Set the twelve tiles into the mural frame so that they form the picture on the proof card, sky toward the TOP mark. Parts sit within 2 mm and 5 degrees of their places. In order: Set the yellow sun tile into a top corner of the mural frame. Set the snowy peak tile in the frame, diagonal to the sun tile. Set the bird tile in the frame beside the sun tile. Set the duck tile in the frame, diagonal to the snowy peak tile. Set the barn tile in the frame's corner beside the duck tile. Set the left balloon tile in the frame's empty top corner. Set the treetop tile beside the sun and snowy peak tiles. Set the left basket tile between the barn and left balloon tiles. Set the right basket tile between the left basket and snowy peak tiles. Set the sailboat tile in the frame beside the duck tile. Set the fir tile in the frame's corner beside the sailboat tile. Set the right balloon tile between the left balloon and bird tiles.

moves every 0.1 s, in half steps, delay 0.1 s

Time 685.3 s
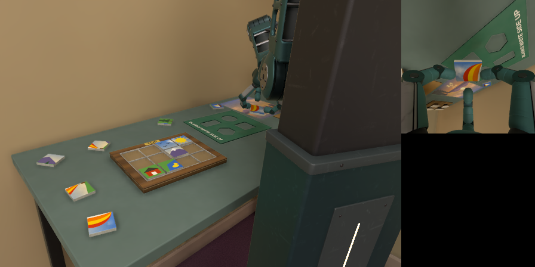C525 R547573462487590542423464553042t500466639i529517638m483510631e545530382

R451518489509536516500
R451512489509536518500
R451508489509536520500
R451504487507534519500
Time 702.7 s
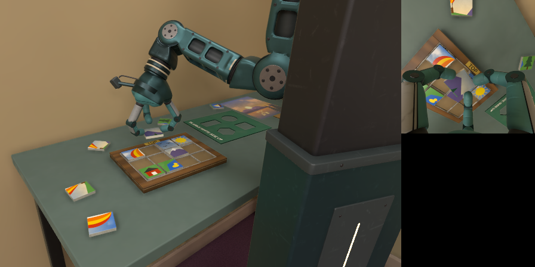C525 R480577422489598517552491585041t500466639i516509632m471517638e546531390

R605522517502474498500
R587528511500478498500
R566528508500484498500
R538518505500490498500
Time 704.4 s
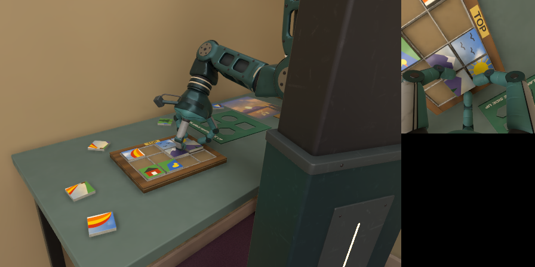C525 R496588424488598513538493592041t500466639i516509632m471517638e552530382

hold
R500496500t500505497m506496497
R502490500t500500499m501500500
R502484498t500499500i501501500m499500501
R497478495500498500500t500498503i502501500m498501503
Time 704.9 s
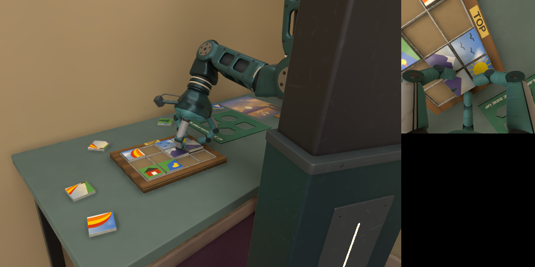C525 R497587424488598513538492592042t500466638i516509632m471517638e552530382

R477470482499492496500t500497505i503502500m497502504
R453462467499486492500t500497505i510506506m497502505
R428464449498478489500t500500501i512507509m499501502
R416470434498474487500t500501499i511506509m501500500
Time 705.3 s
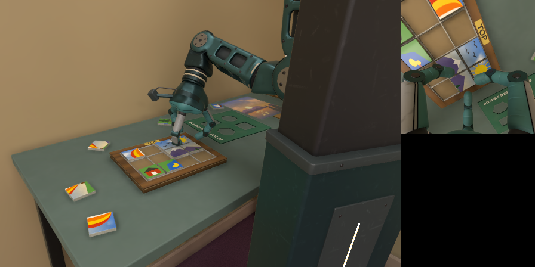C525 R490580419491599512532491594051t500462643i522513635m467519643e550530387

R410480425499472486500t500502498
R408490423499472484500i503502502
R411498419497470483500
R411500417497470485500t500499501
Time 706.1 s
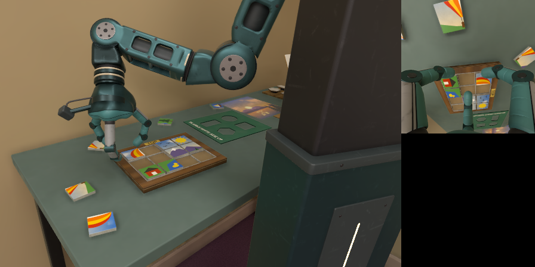C525 R455578387509599512489489599056t500464642i531518642m468518642e511524393

R445532433500480490500
R464530451499484494500
R484518475
hold
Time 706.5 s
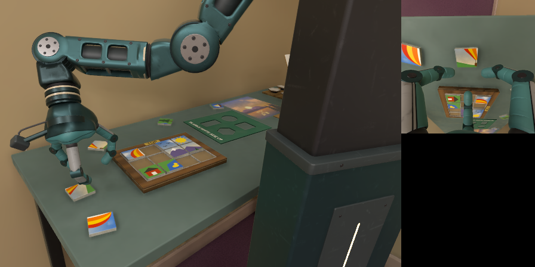C525 R445584374515598514476490596056t500464642i531518642m468518642e497516388

hold
hold
hold
hold
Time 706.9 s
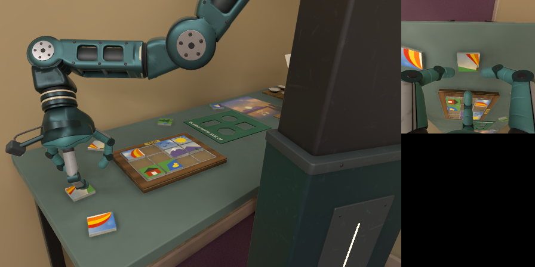C525 R445584374515598514476490597056t500464642i531518642m468518642e497516388

R498516500
R500530500
R500530502
R500522502
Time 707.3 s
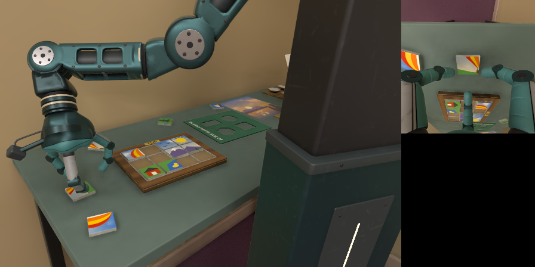C525 R445589374515598514476490597056t500464642i531518642m468518642e496516388

R500516500
R502512498
hold
R500502500
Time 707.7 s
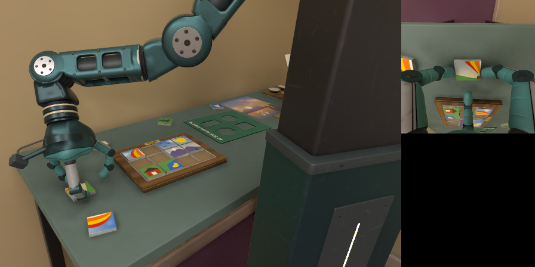C525 R445591374515598514476490597056t500464642i531518642m468518642e495515388

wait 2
Rt500502497i498499496m502499496
R500502500t500505494i496498495m504498494
Ri496498496m504498495
Ri496498498m504498498
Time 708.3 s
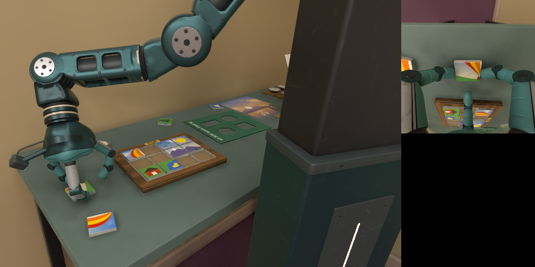C525 R445592374515598514476490597050t500467638i529517638m471517638e495515388

Rt500500502i497498499m502499500
Rt500503503i493496498m505497499
R500492500t500507500i490494496m508495497
R500486500t500508498i490494495
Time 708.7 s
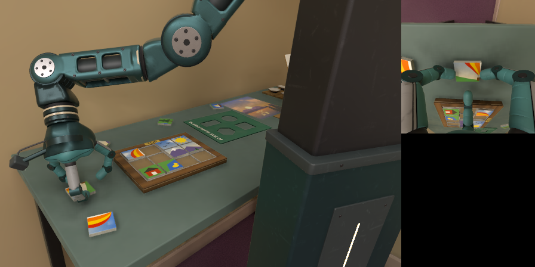C525 R445591374514598513476490597047t500466641i528516638m475514637e495515388

R500480500t500511494i488493493m507496495
R502472500t500512492
R503460505500510500500t500511492i489493494m502499498
R502450511500522498500
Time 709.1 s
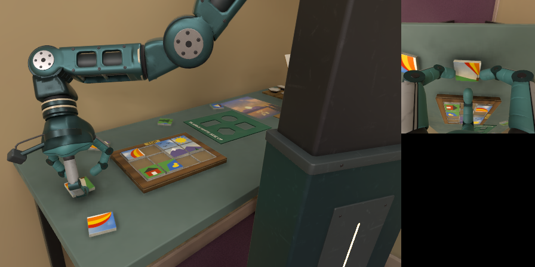C525 R445587374514598513476490597041t500465640i528516638m483510632e497517388

R505448515500530498500
R511454516500536498500
R520472516502538500500
R522488516502538500500
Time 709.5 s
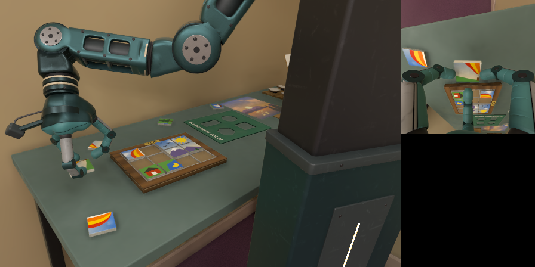C525 R447576377518598510502490599042t500465639i529516638m483510632e503520391

R524500516500538500500
R522504516500538500500
R522506516500538500500
R520502516500536500500
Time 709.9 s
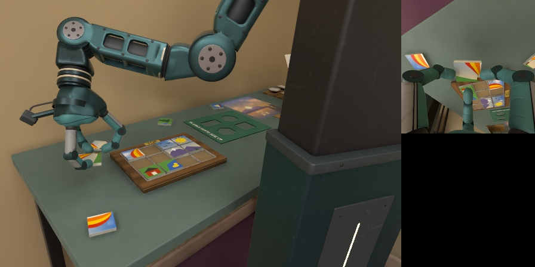C525 R451577380520598505526490596042t500465639i529516638m483510632e511524392

R522498516500536500500
R524496516502538500500
R524498516502538500500
R524502516500538500500
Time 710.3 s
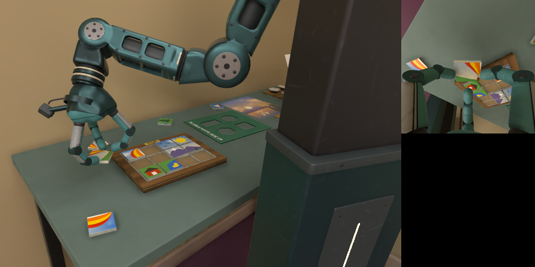C525 R456576384520598499553489584042t500465639i529516638m483510632e519527393

R524504516500536500500
R524504516500536500500i489492494
R524502516502538500500i489492494
R524500516502538500500i489492494
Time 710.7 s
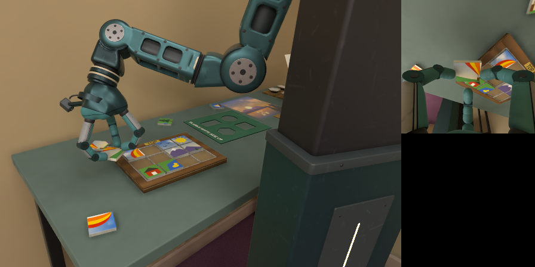C525 R460577386520598494571490570042t500465639i529517638m483510632e527529394

R524496516500538500500i488492494
R525494517500538502500i488492494
R525498517500536502500i488491494
R525506517500536500500i488491493
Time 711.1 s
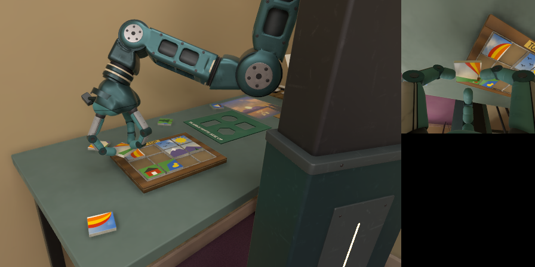C525 R465576390517598490588490547042t500466639i529517638m483510632e536530393

R525516517500538500500i488491493
R525526517500536500500i488491493
R522530514502532500500i488491493
R516528511502524498500i488491493
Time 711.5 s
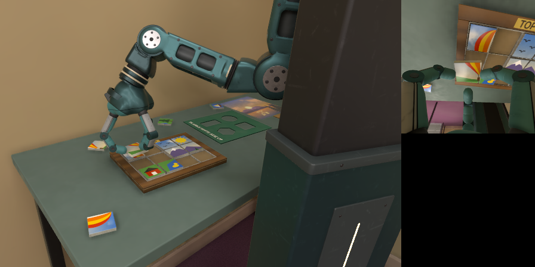C525 R470580393513598485597490523042t500466639i529517638m483510632e544531391

R509518506500514500500i488491493
R504506503i488491493
Ri488491493
Ri488491493
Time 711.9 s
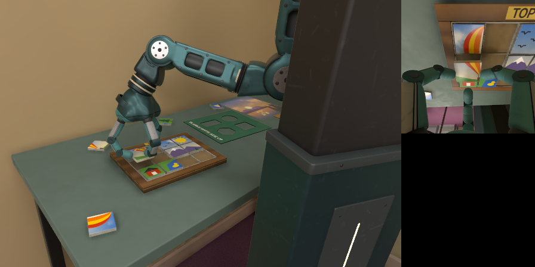C525 R472583394512598484599490514042t500466639i529517638m483510632e547531391

R500502500i488491493
R500514500500500498500i488491493
R500524502i488491493
R500524502500502498500i488491493
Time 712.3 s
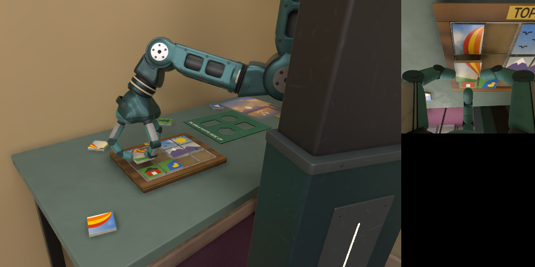C525 R472586394513598484598489514042t500466639i529517638m483510632e546531391

R500518500i489491493
R500512500i489491493
R500508500i489491493
R500506500i488491493
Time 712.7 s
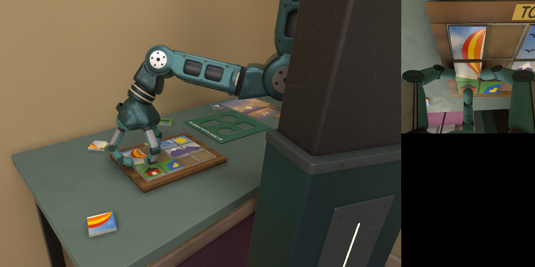C525 R472589394513598484598489514042t500466639i529517638m483510632e546531391

R500502500i488491493
Ri488491493
Ri488491493
Rt500508496i491493495
